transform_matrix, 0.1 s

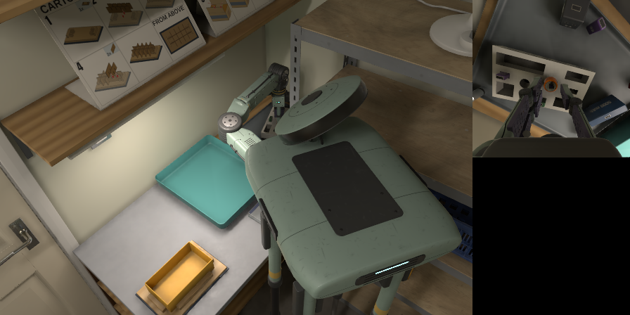R 779 -150 77, 0 0 -100, -92 40 0, 34. Base. Camera -563 380 1300, 68 -15 -71, -30 -95 -9
matrix: -0.399 -0.917 0.002 0.779 -0.917 0.399 0.000 -0.150 -0.001 -0.002 -1.000 0.077; gripper: 0.034
base: 0.000 0.000 0.000

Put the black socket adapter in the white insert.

matrix: -0.429 -0.903 0.002 0.764 -0.903 0.429 0.000 -0.140 -0.001 -0.001 -1.000 0.084; gripper: 0.043
